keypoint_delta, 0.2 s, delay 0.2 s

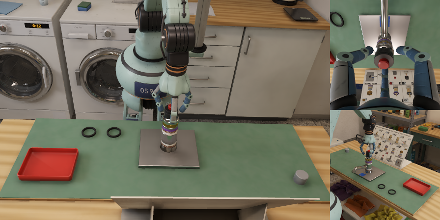R 53 586 741, -1 100 1, 88 1 -48, 60, tips 0 -38 146, 33 19 147, -33 19 147. Base. Camera 764, 3 62 79, 100 -5 0

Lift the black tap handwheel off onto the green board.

R500500501505500496494500502t500504500i495497500m505497500 B500500500
